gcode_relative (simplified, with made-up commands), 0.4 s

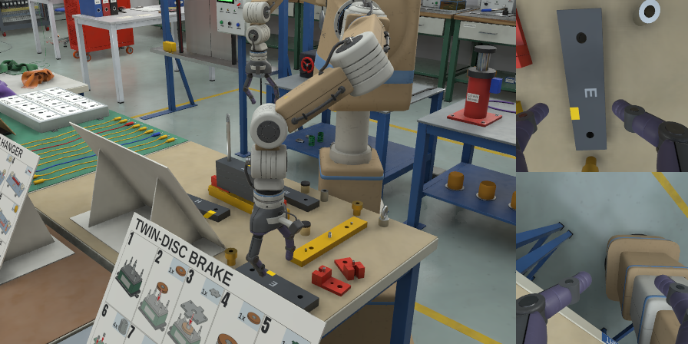R 303 -346 946, 0 0 -100, -100 0 0, 64, tips 0 -19 146, 0 62 147. L 225 610 872, 0 0 -100, 66 75 0, 65, tips 0 18 146, 0 -63 147. Base. Camera 181 1570 1510, 6 -91 -40, -100 -6 -1

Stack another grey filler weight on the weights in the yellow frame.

T2 G91 G1 X0.3 Y-0.9 Z-11.6 A0.0 B0.0 C0.5 S64.2
